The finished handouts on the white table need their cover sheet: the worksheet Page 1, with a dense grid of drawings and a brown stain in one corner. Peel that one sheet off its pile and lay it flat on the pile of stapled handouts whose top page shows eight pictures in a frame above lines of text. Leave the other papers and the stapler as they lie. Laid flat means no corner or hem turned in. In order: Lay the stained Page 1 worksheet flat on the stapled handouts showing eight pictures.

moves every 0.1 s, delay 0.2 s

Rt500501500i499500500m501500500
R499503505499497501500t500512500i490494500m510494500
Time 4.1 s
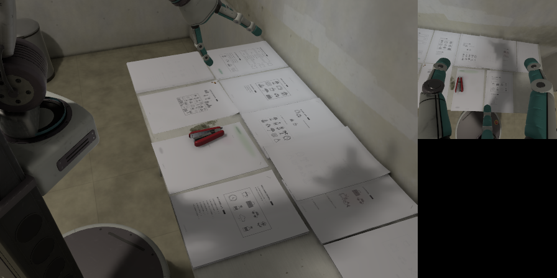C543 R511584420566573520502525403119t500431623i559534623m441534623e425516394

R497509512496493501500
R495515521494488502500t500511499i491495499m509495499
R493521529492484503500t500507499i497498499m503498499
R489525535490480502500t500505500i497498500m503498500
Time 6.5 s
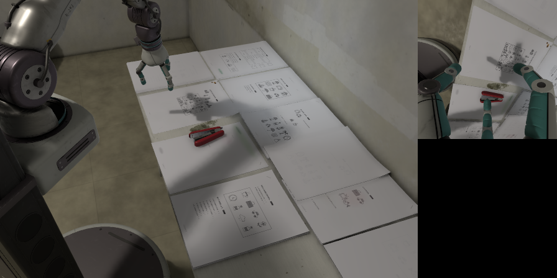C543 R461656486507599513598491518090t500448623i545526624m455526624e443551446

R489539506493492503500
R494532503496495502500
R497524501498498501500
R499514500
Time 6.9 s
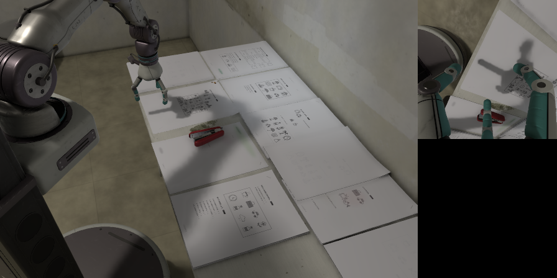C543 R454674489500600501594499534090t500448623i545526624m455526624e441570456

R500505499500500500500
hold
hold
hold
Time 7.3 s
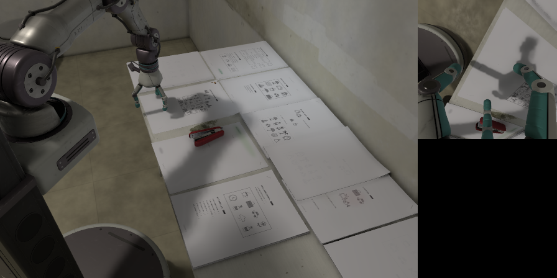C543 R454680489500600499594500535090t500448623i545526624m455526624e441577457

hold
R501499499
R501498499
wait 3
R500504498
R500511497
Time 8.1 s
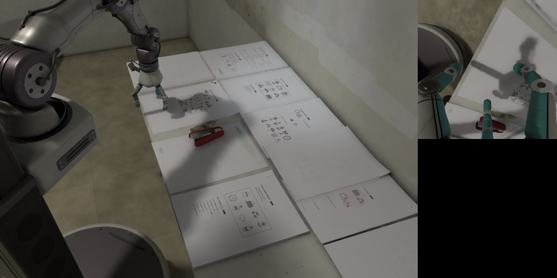C543 R454679489500600499594500535090t500448623i545526624m455526624e441577457

R501515497
R501515497
R500513497
R500509498
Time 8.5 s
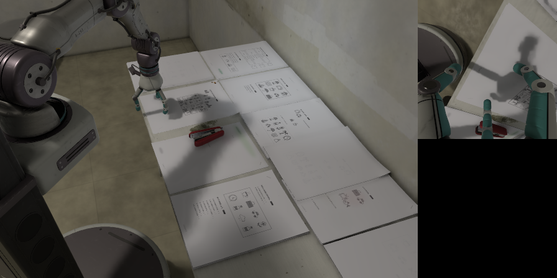C543 R454683489500600499594500535090t500448623i545526624m455526624e442580457

R500506498
R501503499
Rm500500499
Ri500500499
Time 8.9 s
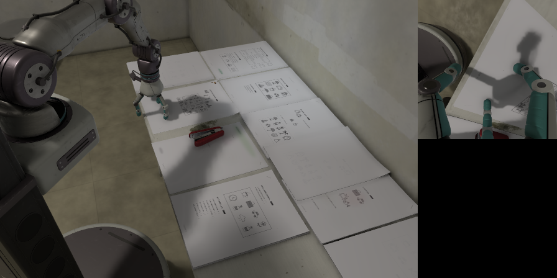C543 R454688488500600500594500535090t500448623i545526624m455526624e442584458

hold
R500501499
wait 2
Rt500501500i497498501m503498501
R501500499t500505500i492495501m508495501
R501501499500500500500i496498501m504497501
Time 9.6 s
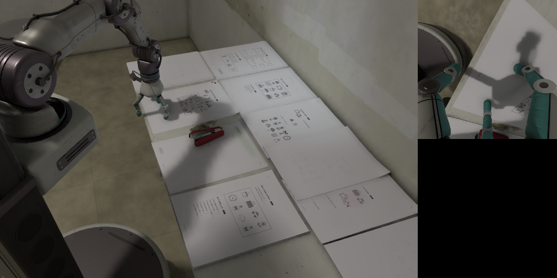C543 R454688488500600500594500535090t500448623i545526622m455526623e442584458

R502501499t500503500i494497500m506497500
Rt500502500
R502501500i496498500
Rt500502500i495497500m505497500
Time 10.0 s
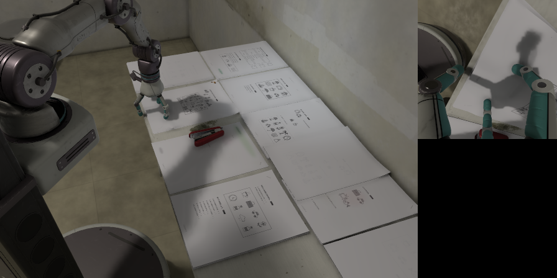C543 R454688488500600500594500535084t500453623i542524623m457525623e442584458

R502501499t500502500m505497500
R502501499t500503500i495497500
Ri495497500m505497500
R502501499t500499500i498499500m503498500
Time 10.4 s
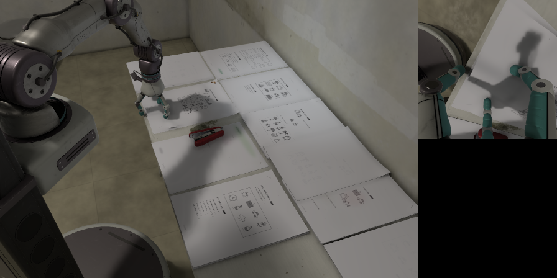C543 R455688489500600500594500535078t500454623i540523623m460523623e442585458

Rt500503500i492496500m508495500
Rt500504500i497498501m504498501
hold
R500501499i496497500m505497500
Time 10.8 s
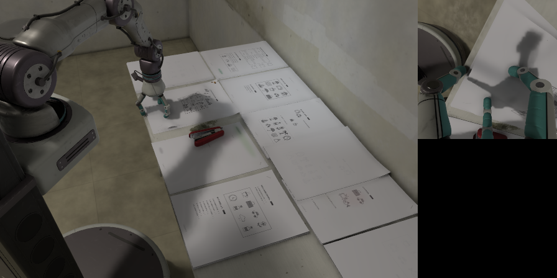C543 R456688489500600500594500535074t500456623i537522622m462522622e443585457

Rt500506499i490494499m510494499
Rt500503500i496498500m504498500
Rt500499500i500500501m501500500
hold
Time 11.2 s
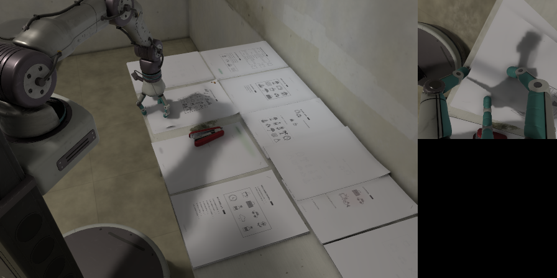C543 R456688489500600500594500535066t500461623i534520623m465520623e443585457

Ri503502500
Ri503502500m499501500
Rm499501501
R502500499i503502501
R503499500i503502501
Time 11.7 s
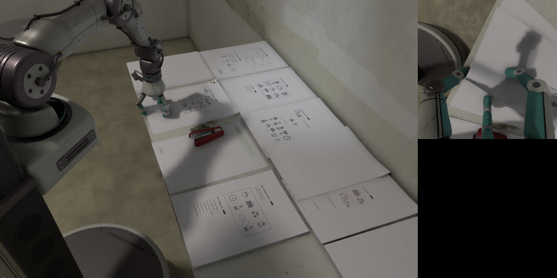C543 R456688489500600500594500535065t500460623i533519623m466520623e443585457

R505496500
R505493500t500501500i499500500m501500500
R503491500t500505500i493496499m506496499
R502491500i496498499m504497499
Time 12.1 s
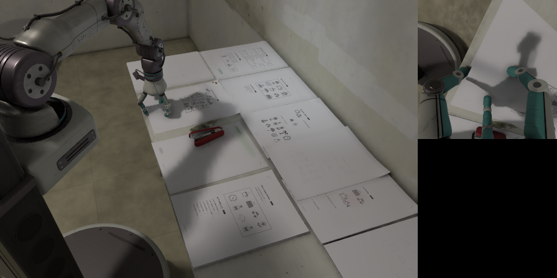C543 R457687489500600500594500535068t500460623i536521624m465520624e443585457

R501492500t500505500i496497500m504497500
R501494499t500501500i498499500m502499500
Rt500505499i493496499m507496499
R500499499t500501500i499500500m501500500
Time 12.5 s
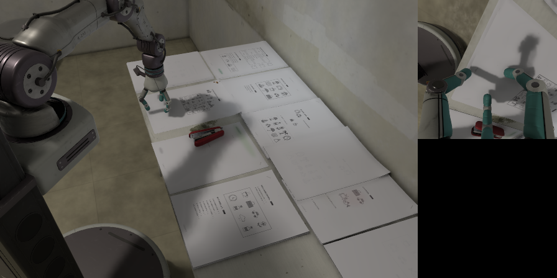C543 R458684490500600500594500535057t500465623i531518623m470517623e444582457

Rt500505499i495497499m505497499
Rt500500501i501500501m498501501
Rt500491501i508505501m491505501
R499501500t500480501i518510501m481511501
R497502500t500482500
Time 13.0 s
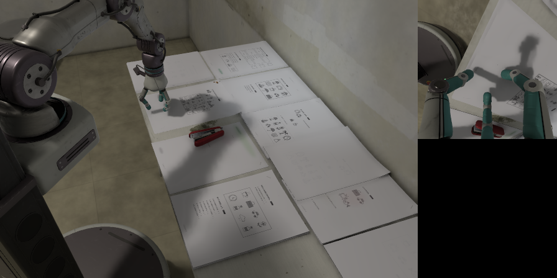C543 R458683490500600500594500535048t500469623i527516623m474515623e444581457

R497503500
R497503500
R498503500
R499503500
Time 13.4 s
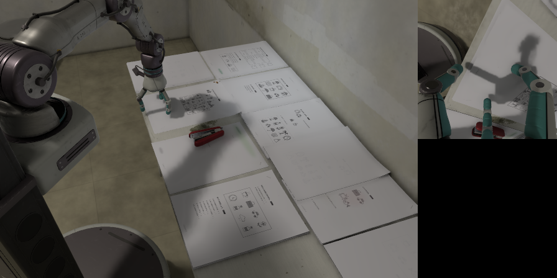C543 R457684490500600500594500535086t500450623i543525624m457525624e443582457

hold
R500500499
hold
hold
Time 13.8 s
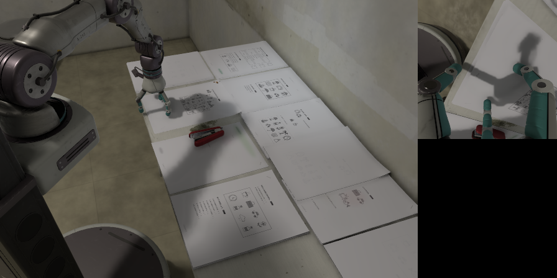C543 R456686490500600500594500535089t500449623i544526624m455526624e442584457

hold
R500501499
R500503499
R501504499
R501503499
R500502499
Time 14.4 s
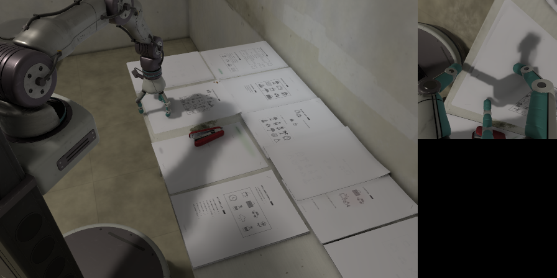C543 R456687490500600500594500535089t500449623i544526624m455526624e442584458

R500502499
hold
hold
R500501499
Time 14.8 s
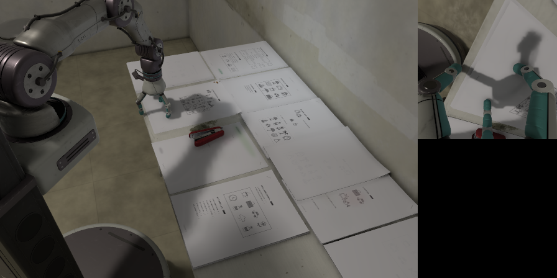C543 R456688490500600500594500535090t500449623i544526623m455526624e443585458

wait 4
R501500499t500502500i499500500m501500500
Rt500507500i494497500m506497500
Rt500504500i496498500m504498500
Rt500499500i499500500m501500500
Rt500502500i495497500m505497500
Rt500497500i499499500m501500500
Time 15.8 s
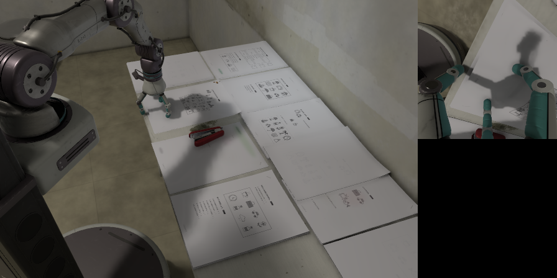C543 R456688490500600500594500535084t500453623i543525623m457525623e443586458

Rt500503500i494496500m506496500
Rt500499500i498499500m501499500
Rt500504500i493496500m507496500
Rt500499500i499500500m501500500
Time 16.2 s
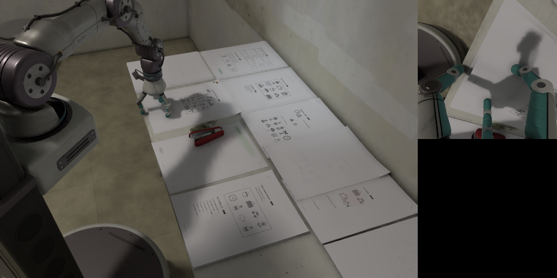C543 R456688490500600500594500535083t500452623i542524623m458524623e443586458

R501501499t500503500i494497500m506497500
Rt500499500i499499500m501499500
R500500499t500503500i494496500m506496500
Rt500503500i498499500m502499500
Ri495497500m505497500
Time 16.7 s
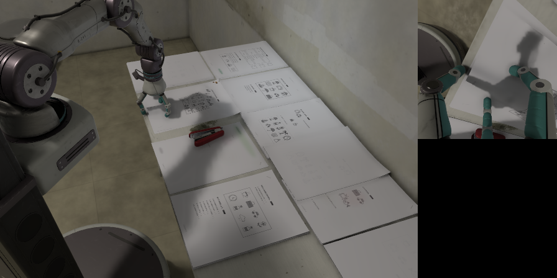C543 R456688490500600500594500535076t500454623i539522623m461522623e443586458

Rt500500499i499500500m501500500
Rt500502500i496498500m504498500
R501501499t500501500i499499500m501499500
Rt500503500i496498500m504498500
R501500499t500501500i499499500m501499500
Rt500503500i496498500m504498500
Rt500501500i499499500m501499500
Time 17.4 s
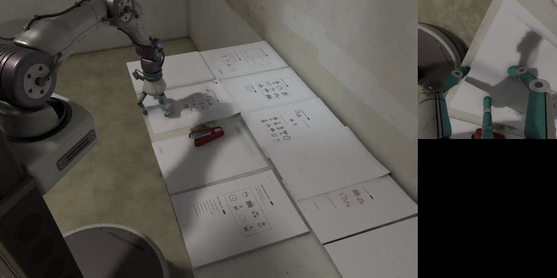C543 R456688490500600500594500535070t500459623i536521623m464521623e443586458

R500501499t500503500i496498500m504498500
Rt500499500i499499500m501499500
R500500499t500499500
Rt500499500i498499500
Rm502499500
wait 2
Rt500501500
R500501499t500505500i493496500m507496500
Rt500501500i499499500m501499500
Rt500504500i494496500m506496500
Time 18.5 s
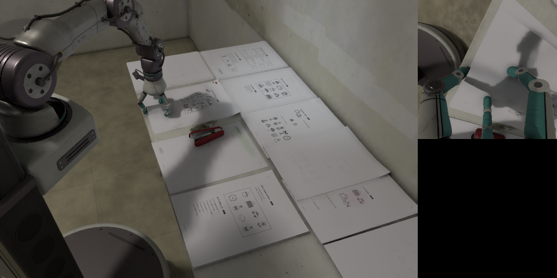C543 R456688490500600500594500535068t500460623i536521623m464521623e443586458

R500500499t500499500i499499500m502499500
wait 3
R502500499
R504499500
R506497501
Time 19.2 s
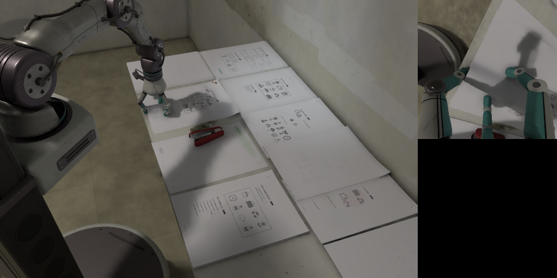C543 R456688490500600500594500535064t500462623i534519623m466520623e443586458

R507495501
R506492501t500504499i495497499m505497499
R504490501t500508498i490494498m510494498
R502491500t500511498i487492497m513493497
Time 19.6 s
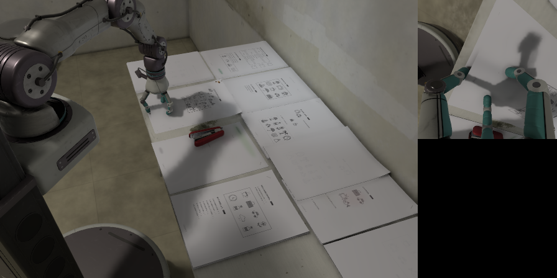C543 R459686491500600500594500535064t500462623i533519623m467519623e444586457

R501494499t500510499i488493498m512493498
R500496499t500509499i491495498m509495498
Rt500506500i495497500m505497500
Ri498499501m502499501
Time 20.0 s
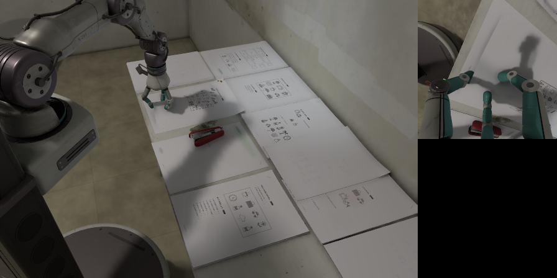C543 R459683491500600500594500535037t500473621i521512621m479512621e444583457

Rt500501501i500500501m500500501
Ri501500501m499500501
R501499499501500500500i501501501m499501501
R502498499505500498500
R502497499509500496500i501501501m499501501
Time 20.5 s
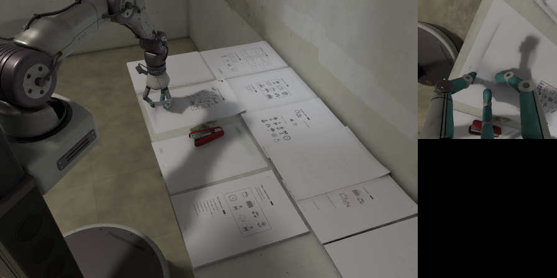C543 R459683491500600500594500535031t500476622i519511621m481511622e444583457

R502496499512500494500t500500501
R503496498514500493500
R503495498515500493500
R503495498515500493500
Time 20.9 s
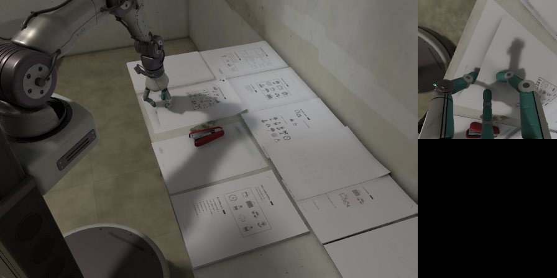C543 R460682492507599514593489534033t500476623i520512623m480512623e444578456

R503496498513500494500t500501500
R502496498511500495500
R501498498506500497500t500491500i508505501m492505501
R501499499
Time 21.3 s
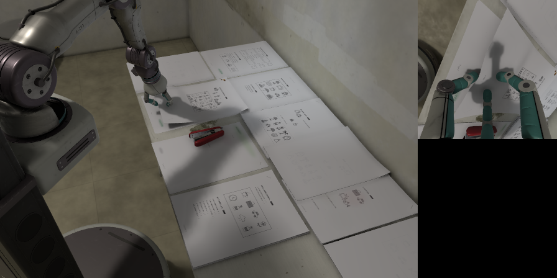C543 R462680492516593534591473530033t500477623i520512623m480512623e445573455

Rm493504500
hold
hold
hold
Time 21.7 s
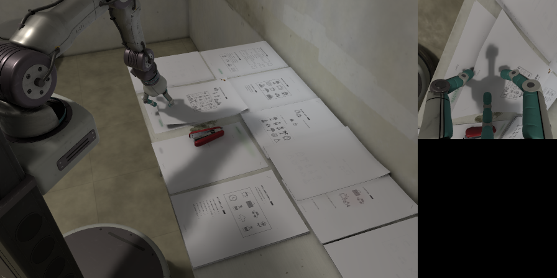C543 R462680492518591537591471529050t500468623i527516623m473516623e445573455

hold
R501501501494500503500t500498500i502501500m498501500
R501503504488500506500t500486500i512507500m488507500
R501503505487500507500t500481500i517510500m484510500
R501503504487501507500
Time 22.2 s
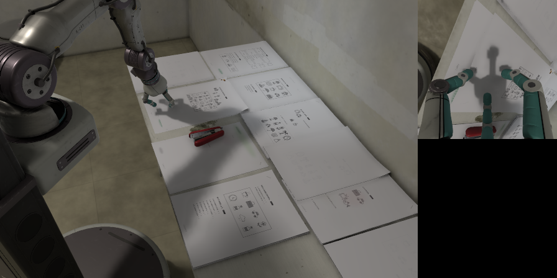C543 R462680492516593533591473530052t500467623i528516623m472516623e445573455

R501504504488501506500
R501504503489500506500
R501504502490500505500
R501504502492500504500
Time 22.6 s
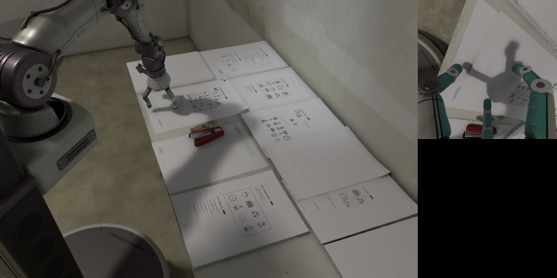C543 R462682494507599514594488533087t500449623i544525624m457525623e445579456

R500505501494500503500
R500505500496500502500
hold
hold
